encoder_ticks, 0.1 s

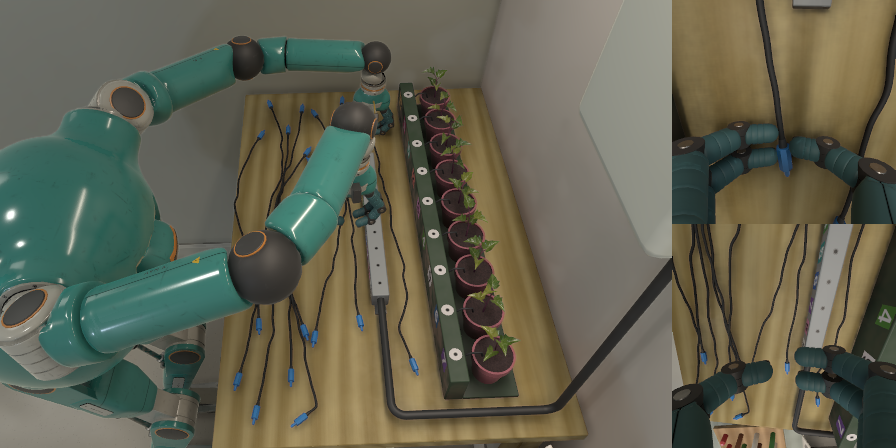R joints 133 31 -88 74 -67 89 -120, 508 47 175, -2 -5 -100, 99 17 -3, 18, tips 0 -18 129, 12 17 131, -12 17 131. L joints 77 69 -45 59 77 -91 3, 586 487 -1, -2 4 -100, -100 4 2, 9, tips 0 13 130, 12 -13 130, -12 -12 131. Torso joints 401. Base. Camera 462 -614 1009, 2 62 -78, 100 -4 -1
3561,2395,1041,2891,1280,3061,684,18,0,-18,129,12,17,131,-12,17,131,2921,2829,1539,2716,2923,1016,2079,9,0,13,130,12,-13,130,-12,-12,131,401,0,0,2048

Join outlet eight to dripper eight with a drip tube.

3562,2395,1041,2890,1280,3062,684,18,0,-18,129,12,17,131,-12,17,131,2920,2827,1537,2714,2923,1015,2077,2,0,8,126,12,-8,128,-12,-7,128,401,0,0,2048
